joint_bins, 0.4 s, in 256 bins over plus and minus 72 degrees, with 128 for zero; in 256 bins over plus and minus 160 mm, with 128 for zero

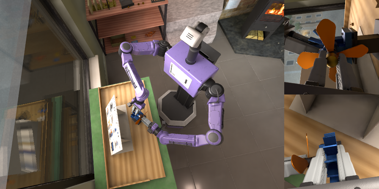R joints 112 30 71 110 53 80 55, 533 -47 185, 49 6 -87, 12 -99 0, 23. L joints 81 48 68 95 38 -48 -48, 517 30 139, 13 -99 -1, 28 5 -96, 22. Torso joints 791. Base. Camera 634 308 1314, -19 -35 -92, -76 64 -9

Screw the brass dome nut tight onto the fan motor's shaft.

128 128 128 128 128 128 128 1 115 130 145 128 110 131 54 0 128 128 128 128
